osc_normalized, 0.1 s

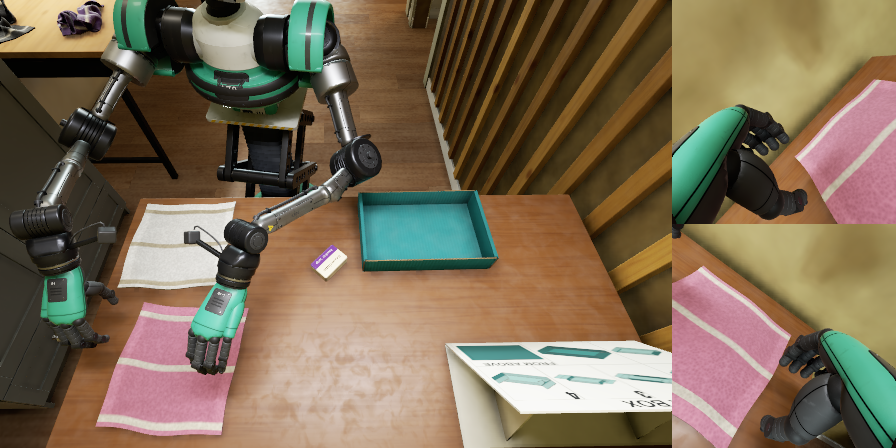R 694 -105 110, -2 8 -100, 98 19 0, 60, tips 15 9 124, 21 84 125, 4 84 125, -13 85 121, -27 87 109. L 715 128 121, 34 -6 -94, -92 19 -35, 56, tips 15 -11 124, 21 -82 125, 4 -83 125, -12 -83 122, -27 -84 110. Base. Camera 833 375 774, -54 -8 -84, -15 99 0

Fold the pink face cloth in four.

[0.000, 0.000, 0.000, 0.000, 0.000, 0.000, -0.26, 0.000, 0.000, 0.000, 0.000, 0.000, 0.000, 0.000, 0.000, 0.000, 0.000, 0.000, 0.000, 0.000, 0.000, 0.000, -0.048, -0.007, -0.009, -0.019, 0.112, 0.053, -0.17, 0.000, 0.000, 0.000, 0.000, 0.000, 0.000, 0.000, 0.000, 0.000, 0.000, 0.000, 0.000, 0.000, 0.000, 0.000, 0.000, 0.000, 0.000]
